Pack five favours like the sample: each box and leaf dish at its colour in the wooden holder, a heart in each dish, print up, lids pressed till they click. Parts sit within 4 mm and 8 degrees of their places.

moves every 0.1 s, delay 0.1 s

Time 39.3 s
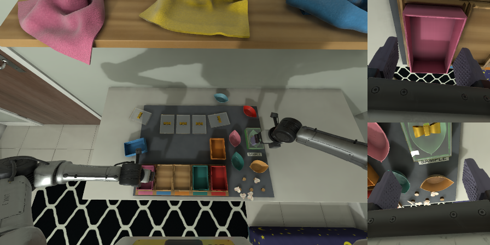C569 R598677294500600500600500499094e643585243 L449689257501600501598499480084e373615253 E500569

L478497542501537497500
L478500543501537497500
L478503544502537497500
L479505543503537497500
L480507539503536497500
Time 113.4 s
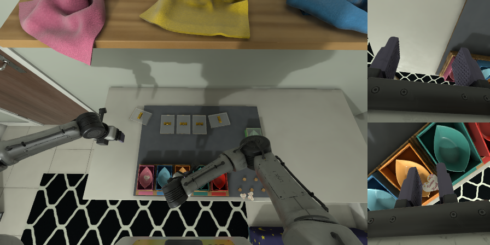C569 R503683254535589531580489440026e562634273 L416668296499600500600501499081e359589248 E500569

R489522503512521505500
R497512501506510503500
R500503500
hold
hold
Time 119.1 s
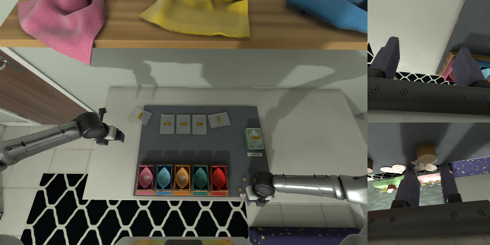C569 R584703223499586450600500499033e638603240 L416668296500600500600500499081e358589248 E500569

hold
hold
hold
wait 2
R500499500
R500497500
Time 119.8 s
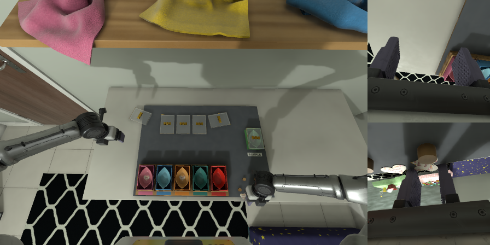C569 R584703223499586450600500499029e638603240 L416668296500600500600500499081e358589248 E500569

R500496500
R500495500
R500495500
R500495500
R500496500
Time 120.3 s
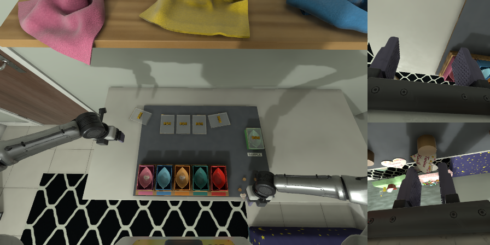C569 R584701223499586450600500499029e639601239 L416668296500600500600500499081e358589248 E500569

R500497500
hold
hold
hold
R500500498
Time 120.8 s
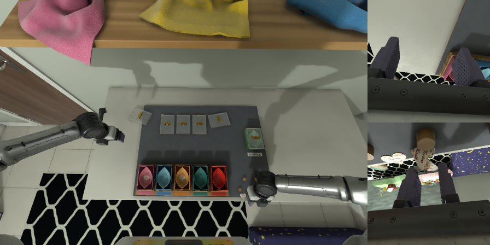C569 R584700223499586450600500499029e640601239 L416668296500600500600500499081e358589248 E500569

R501500496
R501500495
R501500495
R502500494
R501499494501498501500
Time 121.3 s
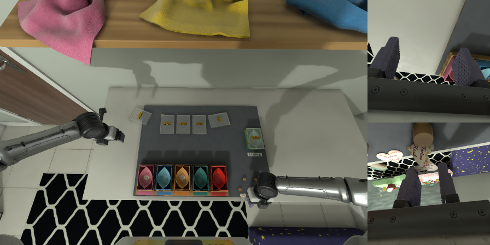C569 R584700221499586450600500499029e640600237 L416668296500600500600500499081e358589248 E500569

R494493498504489507500
R485485504507478514500
R473482510510469518500
R463483513512464519500
R456486514513462518500e487514517
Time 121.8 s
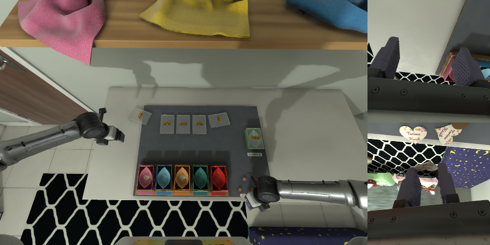C569 R578695222497591458594516529029e641599238 L416668296500600500600500499081e358589248 E500569

R453487515513461517500
R451489515513461515500
R451490516514461513500
R450491516514462511500
R450492516514462510500e456517542
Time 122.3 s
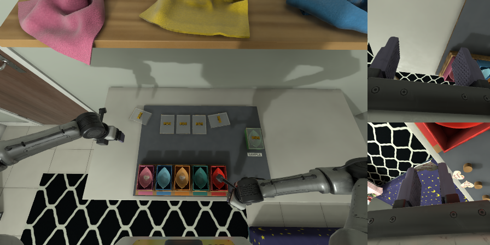C569 R550687231492598481534521592029e625611256 L416668296500600500600500499081e358589248 E500569

R450494516515462508500e450514544
R450494517515461506500
R450495516515461504500
R450496516516461503500
R450497516517461501500e432496535
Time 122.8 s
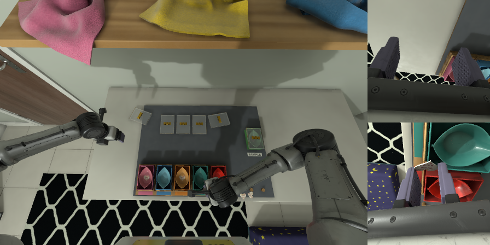C569 R525684240487599499468497595029e601616275 L416668296499600500600501499081e358589248 E500569

R450497516517461499500e428490532
R450498516517461498500e432490523
R450500516518461496500e439495513
R451501516519461494500
R452503515519461493500
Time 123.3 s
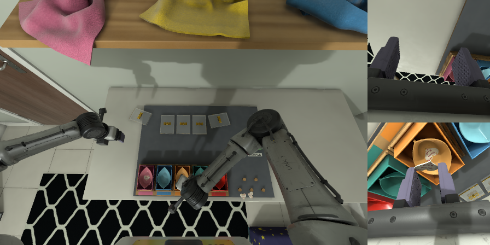C569 R498684249483596520413475542029e565612289 L416668296499600500600501499081e359589248 E500569

R455505515519462491500e450494499
R460507513519463489500e469511490
R470511509518466489500e482519486
R480513507516471490500e489519487
R490509504510483494500e496513492
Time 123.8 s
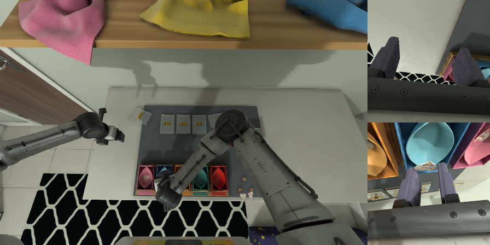C569 R475687256478589540406491468029e540613288 L416668296500600500600500499081e359589248 E500569

hold
hold
hold
hold
hold
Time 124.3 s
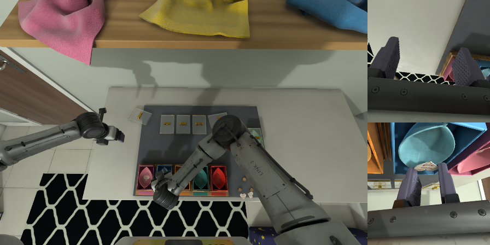C569 R472689257477587544411500454029e539616286 L416668296500600500600500499081e358589248 E500569

R501501500
R501501499
hold
hold
hold
R500505500499501498500e501505497
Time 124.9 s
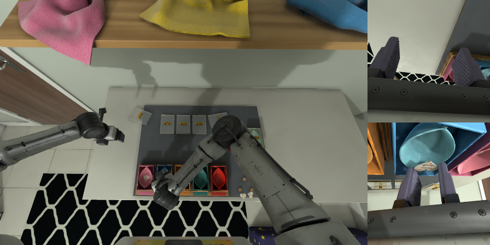C569 R473689257477587544411500454029e539616286 L416668296500600500600500499081e358589248 E500569

R500509500499502497500e503510494
R499508500e505512493
R499505500e506510495
Re504506497
R500501500500500500510
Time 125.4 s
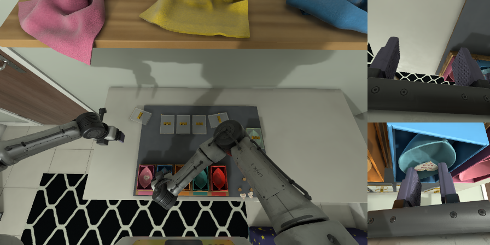C569 R472693257480588544411502455029e541621283 L416668296500600500600500499081e358589248 E500569

R500500500500500500503
hold
R500497500
R501493500
R502484500498502501500
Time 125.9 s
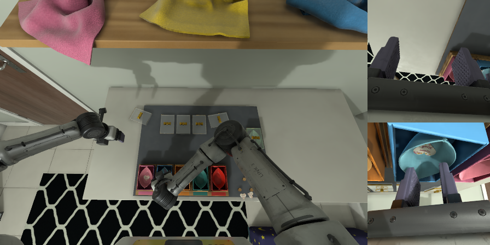C569 R472692257480588544411502455032e542621283 L416668296500600500600500499081e358589248 E500569

R507476498496507502469
R523473493493515504500
R540476488489522506500
R551484485488524507500
R554491484489524506500
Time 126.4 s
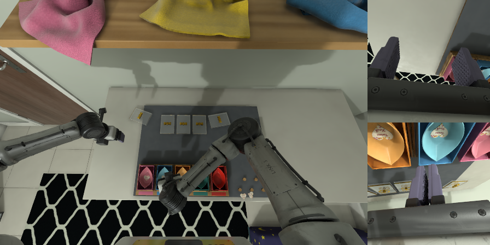C569 R485680253483592536403490480000e553620285 L416668296500600500600500499081e358589248 E500569

R554496482489524505500
R554500482490523504500
R555503483491523503500
R554505483491523502500
R554507483491522502500
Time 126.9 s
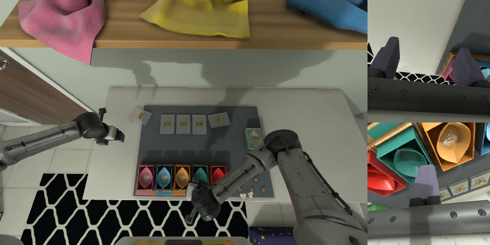C569 R515679244489596525405482526000e586625276 L416668296500600500600500499081e358589248 E500569

R553509483491522502500
R553512484492523501500e557486465
R553514484492523500500e553482463
R551517484492523500500e550479461
R550520484492523500500e544478460
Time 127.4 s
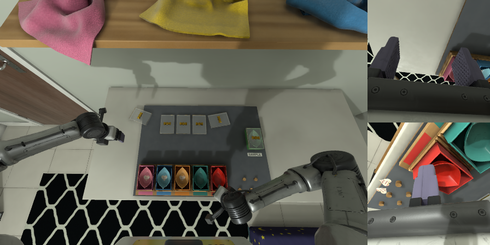C569 R544685234494599513426487566000e618619257 L416668296500600500600500499081e358589248 E500569

R549524484492524499500e535479463
R544527486493524498500
R532528490494520498500
R518526494496515498500
R507515498498508499500
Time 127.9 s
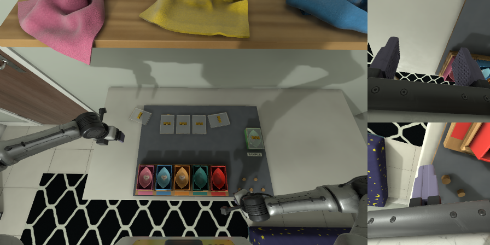C569 R566700227500600501461499592000e635611238 L416668296500600500600500499081e358589248 E500569

R502505500
hold
hold
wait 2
R499500500
hold
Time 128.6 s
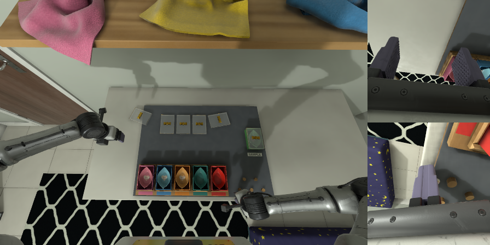C569 R567701227500600500463500593000e635611237 L416668296500600500600500499081e358589248 E500569

R499499500
hold
hold
hold
R500506500
R500511500
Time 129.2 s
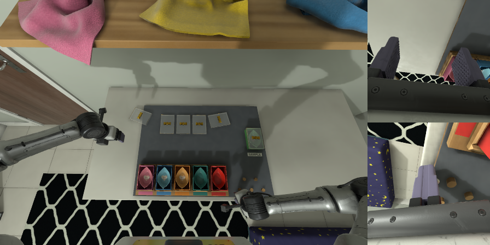C569 R567701227500600500463500593000e635612238 L416668296500600500600500499081e358589248 E500569

R499510500
R500506500
R500503501
hold
hold
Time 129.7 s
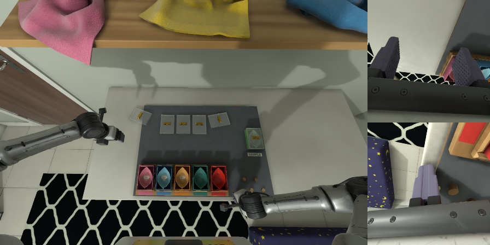C569 R567705227500600500463500593000e634613238 L416668296500600500600500499081e358589248 E500569

R505501500500490500500
R510500499500479500500
R512500498500472500500e506492496
R512500496500469500500e507494489
R511500496500467500500e507493492
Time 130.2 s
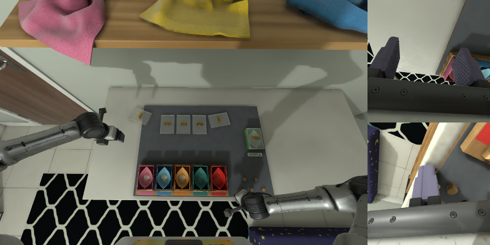C569 R570705226500600500440500580000e635611238 L416668296500600500600500499081e358589248 E500569

R512500499500468500500e507492493
R512500507500475500500e506491497
R511500514500485500500
R508500521500497500500
R506500524500507500500
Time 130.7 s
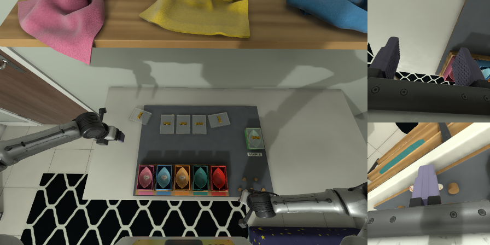C569 R576705229500600500409500542000e639605236 L416668296500600500600500499081e358589248 E500569

R508500524500509500500
R511500523500507500500
R513500523
R513500522
R514500522
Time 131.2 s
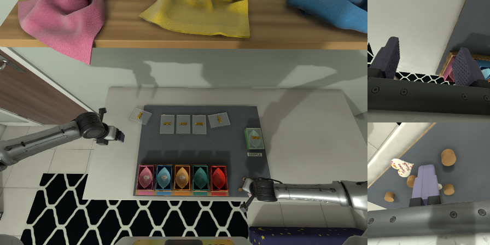C569 R582705242500600500414500552000e640601238 L416668296500600500600500499081e358589248 E500569

R514500523500502500500
R510500520500510500500
R505500517500520500500
R501501514500528500500
R500501513500532500500
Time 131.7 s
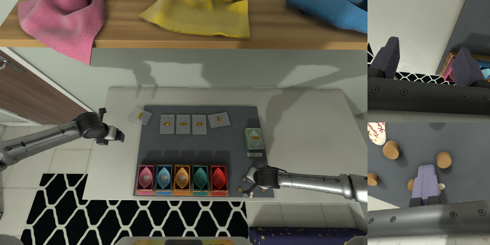C569 R587705253500600500427500568000e641599238 L416668296500600500600500499081e358589248 E500569

R501500513500533499500e499502500
R503500514500533499500e499502500
R504500513501533500500e500501498
R507501510500531500500
R513500508500524500500
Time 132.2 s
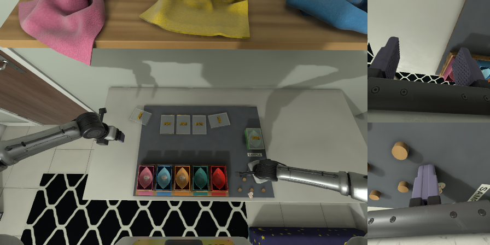C569 R588705260500600500481500598000e641600237 L416668296500600500600500499081e359589248 E500569

R520500505500516500500
R525500500500508500500
R527500499
R526500499
R524500500
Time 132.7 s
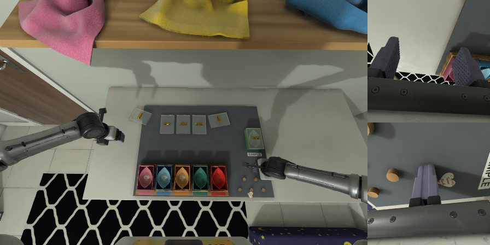C569 R600705261500600500502500600000e644595232 L416668296500600500600500499081e358589248 E500569

R518500500
R511500500
R506500500
R505500500
R505500499
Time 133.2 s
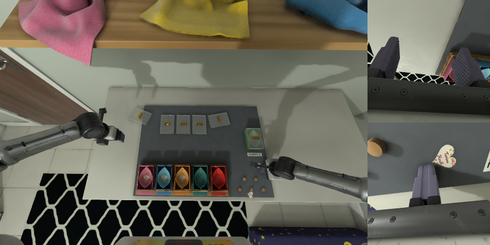C569 R608705261500600500501500600000e645593230 L416668296500600500600500499081e359589248 E500569

R504500499
R502500500
hold
R500499500
R501497500500500500533
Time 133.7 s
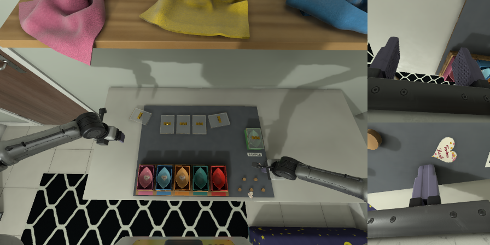C569 R609705261500600500501500600000e645593229 L416668296500600500600500499081e359589248 E500569

R509494500
R518492501501499500500
R525494501
R526498501500499500500
R516500501500499500500
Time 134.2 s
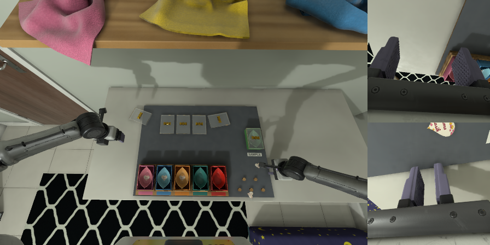C569 R617702261500600501500499600024e647589226 L416668296500600500600500499081e358589248 E500569

R505500500
hold
hold
R493494502500485500467
R485489504500469500500
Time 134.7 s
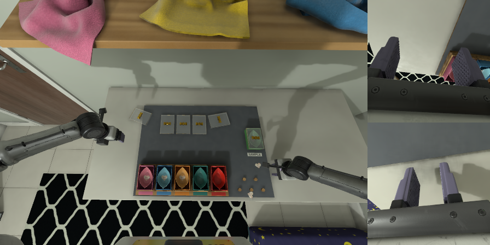C569 R620702261500600501497500600033e648588225 L416668296500600500600500499081e358589248 E500569

R478489505500461500500
R474493506500458500500e497501513
R472496507500456500500
R471498508500456499500
R471501506500457500500
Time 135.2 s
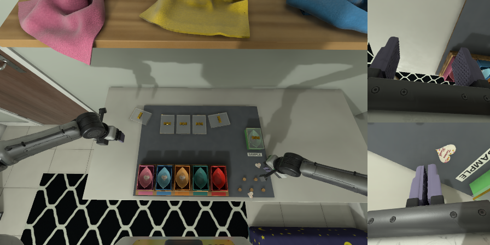C569 R607697265500600501428499569000e647587230 L416668296500600500600500499081e358589248 E500569

R472505506500457500500
R477508506500459500500
R483510504499465500500
R491507502500479500500
R497503501500493500500
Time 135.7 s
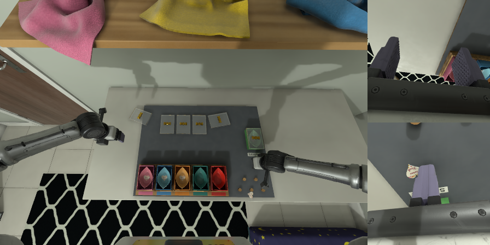C569 R594701267500600500400500502000e641593241 L416668296500600500600500499081e359589248 E500569

hold
hold
R500505500
R500509500
R500509500
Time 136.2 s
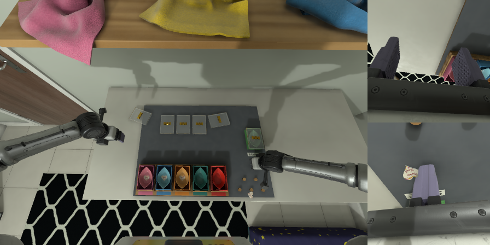C569 R594703267500600500400500502000e640595242 L416668296500600500600500499081e358589248 E500569

R501506500
R508503500
R515501500e503494497
R522500499e505491495
R524500499
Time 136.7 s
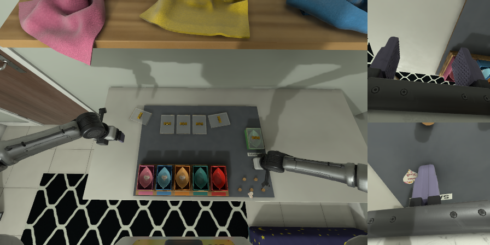C569 R598705267500600500400500502000e641594242 L416668296500600500600500499081e358589248 E500569

R523500500
R521500500
R516500500
R510501500
R506500500
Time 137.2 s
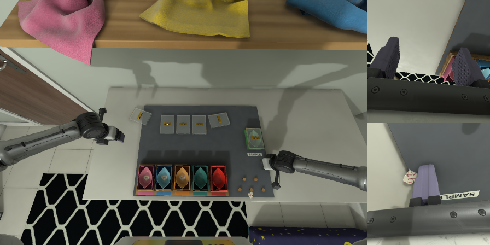C569 R609705267500600500400500502000e643590238 L416668296500600500600500499081e358589248 E500569

R505500500
R504501500
R503500500
hold
hold
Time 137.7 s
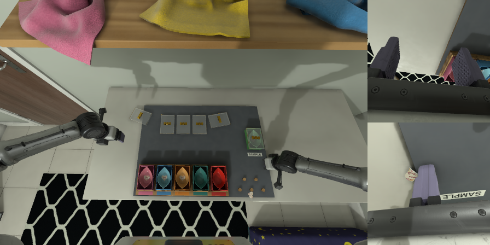C569 R612705267500600500400500502000e644590237 L416668296500600500600500499081e358589248 E500569

R500499500
R500498500500502500533
R501495500500512500500
R503493500500524500500
R507493500500534500500
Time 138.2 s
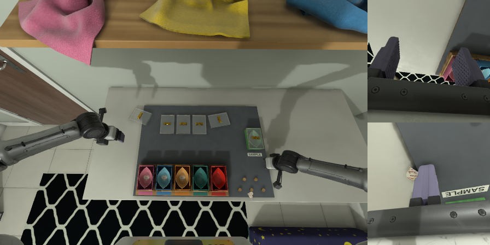C569 R612703267500600500402500520006e645589235 L416668296500600500600500499081e358589248 E500569

R509496500500541500500
R510498500500544500500
R510498501501544500500
R509499501501544500500
R509500500500544500500
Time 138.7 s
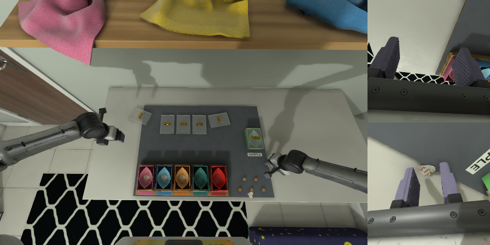C569 R617701267500600501440499580033e646588231 L416668296500600500600500499081e358589248 E500569

R509501500500544500500e501499498
R507502501500540500500
R504502501500525500500
hold
hold
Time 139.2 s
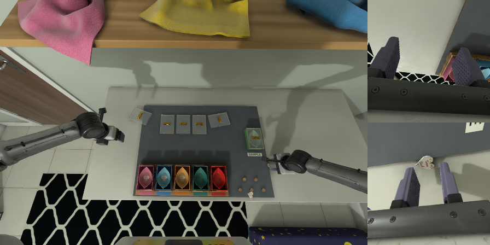C569 R620702267500600500500500600033e647588229 L416668296500600500600500499081e358589248 E500569

hold
R499499498500497487500
R498498497501495474500
R497499498502494472500
R500504500502496483500
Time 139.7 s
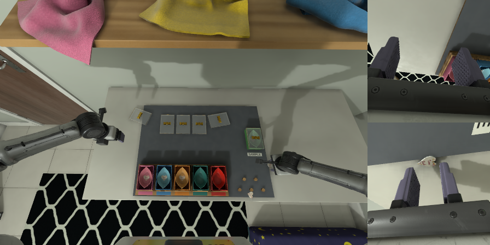C569 R620701267529596502494499600033e645593233 L416668296499600500600501499081e358589248 E500569

R503508500501499494500
R505508500
R503507500
hold
R500501500500500500492
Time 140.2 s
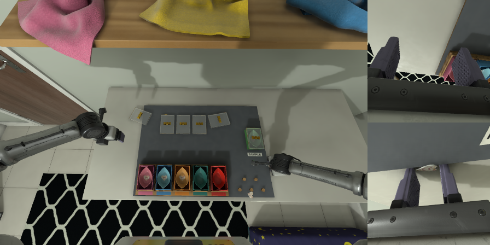C569 R621705267534594503493499600033e643596235 L416668296500600500600500499081e358589248 E500569

hold
hold
hold
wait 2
R500498500
R499490500500500499497
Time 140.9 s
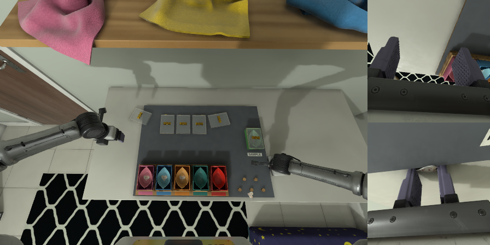C569 R621705267534594503493499600027e643595234 L416668296500600500600500499081e358589248 E500569

R494482499500500498500
R478479496500501496500
R461480494500501495500
R450483493500501494500e488513521
R448485492500501494500
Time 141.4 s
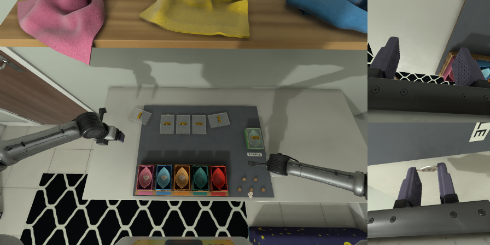C569 R612696265539592503493499600027e643595235 L416668296500600500600500499081e358589248 E500569

R448487492500501494500
R448490491499501494500
R446491491499501495500
R446492492500501495500
R447493491500501495500e459531529
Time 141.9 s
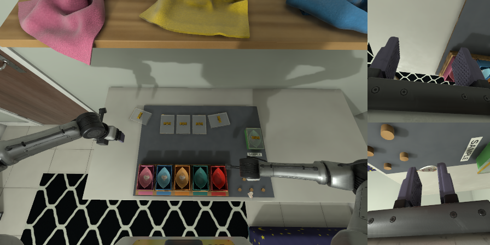C569 R580689260549587502495500600027e627612253 L416668296500600500600500499081e358589248 E500569

R447494491500501495500e455531528
R447494492500500495500e449527530
R446495491500500495500e441519536
R447497492500501494500e434510539
R447498492500501494500e430505536
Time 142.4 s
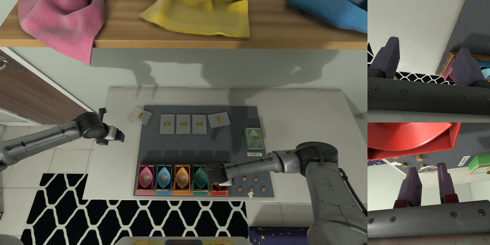C569 R554686256557582502496500600027e604623267 L416668296500600500600500499081e358589248 E500569

R447500492500501494500e427502531
R450503492500501494500e428498524
R460507493500501495500e438495516
R473509495500501496500e453494510
R487506498e475497505
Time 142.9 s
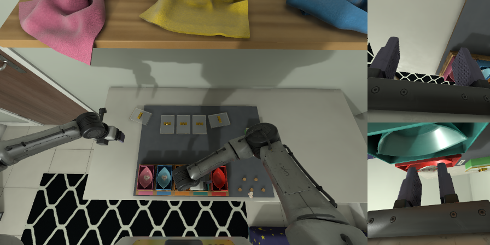C569 R526688252567574501498500600027e562623283 L416668296499600500600501499081e359589248 E500569

hold
R501500500500500500500
hold
R500500500500500501500
R499502500499500504500e501492505
